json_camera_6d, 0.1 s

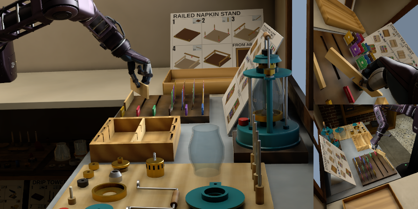R -49 -64 1631, 11 98 14, 95 -14 27, 2, tips 13 31 104, 20 45 105, 6 46 105, -8 35 48, -18 34 44. Base. Camera 1263, -6 -97 -24
{"arm": {"position": [-0.049, -0.064, 1.631], "rotation": [-0.282, -0.108, 0.953, 0.953, -0.144, 0.265], "gripper": 0.002, "thumb": [0.013, 0.031, 0.104], "index": [0.020, 0.045, 0.105], "middle": [0.006, 0.046, 0.105], "ring": [-0.008, 0.035, 0.048], "little": [-0.018, 0.034, 0.044]}, "base": [0.000, 0.000, 0.000]}

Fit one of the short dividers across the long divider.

{"arm": {"position": [-0.047, -0.055, 1.583], "rotation": [-0.449, -0.073, 0.891, 0.884, -0.181, 0.431], "gripper": 0.000, "thumb": [0.013, 0.039, 0.102], "index": [0.019, 0.041, 0.104], "middle": [0.005, 0.042, 0.103], "ring": [-0.008, 0.034, 0.048], "little": [-0.018, 0.034, 0.044]}, "base": [0.000, 0.000, 0.000]}
